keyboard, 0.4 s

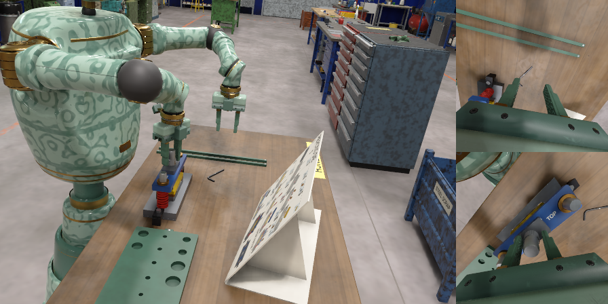R -126 530 1078, 0 100 0, 59 0 80, 39. L 39 499 1290, 0 100 -1, 100 0 -10, 49. Base. Camera 663, 4 42 91, 100 -9 0

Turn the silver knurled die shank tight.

R> f1 s1 q46
